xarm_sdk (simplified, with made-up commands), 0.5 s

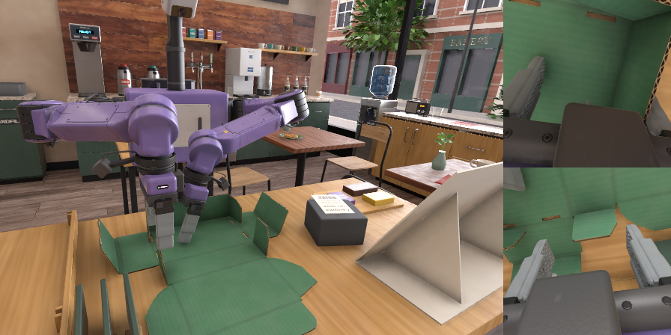R 604 -150 98, 0 0 -100, 100 5 0, 82. L 471 -88 17, 4 -34 -94, -100 -6 -3, 89. Base. Camera 1132 -217 401, -85 41 -31, 42 91 5
right.set_servo_cartesian([604.2, -150.4, 98.3, -179.8, 0.0, 93.1])
right.set_gripper_position(744)
left.set_servo_cartesian([471.4, -87.9, 17.3, -178.4, -19.7, -87.3])
left.set_gripper_position(807)
base.move(0.0, 0.0, 0.0)

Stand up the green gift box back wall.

right.set_servo_cartesian([591.9, -152.3, 54.4, -179.9, 0.0, 93.1])
left.set_servo_cartesian([474.3, -87.9, 6.6, -179.9, -19.6, -86.8])
left.set_gripper_position(811)
base.move(0.1, 0.0, 0.0)
